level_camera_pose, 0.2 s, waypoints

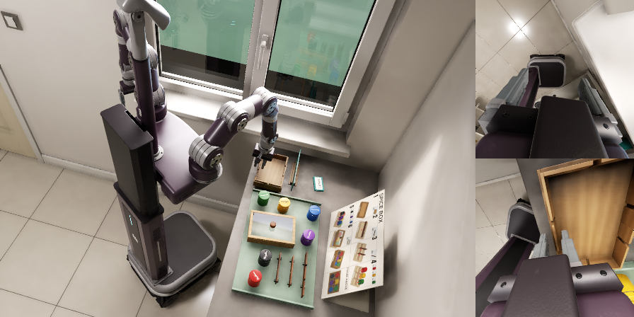R 244 1498 1187, -7 100 2, 97 7 -24, 26. L -386 1349 1419, 0 100 0, 87 0 49, 94. Base. Camera 1544, 7 77 63, 100 -9 0
R561875547493600502597507476026 L403837605500600500587500549094 B500500500

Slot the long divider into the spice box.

R562863545493600502597507476026
